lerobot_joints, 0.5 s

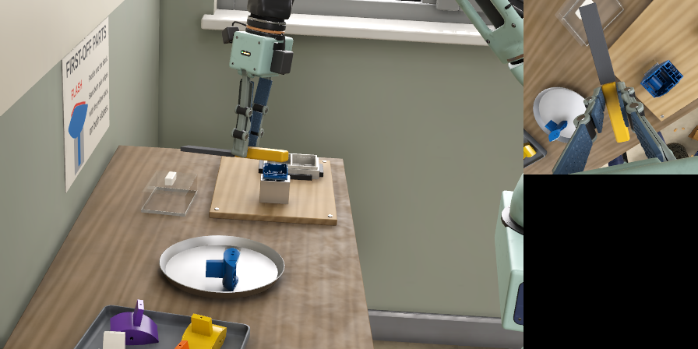R joints 2 37 -40 94 37 61 -34, 509 -224 958, 9 12 -99, -34 -93 -15, 21. Torso joints 346. Base. Camera 215 1124 1427, 18 -92 -36, -98 -21 5
{"j1.pos": 1.5, "j2.pos": 37.3, "j3.pos": -39.7, "j4.pos": 94.1, "j5.pos": 36.8, "j6.pos": 60.9, "j7.pos": -34.4, "grip.pos": 15, "t1.pos": 346.0, "forward.pos": 0.0, "left.pos": 0.0, "turn_left.pos": 0.0}

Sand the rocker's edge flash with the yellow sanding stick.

{"j1.pos": 22.3, "j2.pos": 38.7, "j3.pos": -32.1, "j4.pos": 92.0, "j5.pos": 36.7, "j6.pos": 65.6, "j7.pos": -74.9, "grip.pos": 0, "t1.pos": 345.0, "forward.pos": -0.2, "left.pos": -0.2, "turn_left.pos": 0.0}
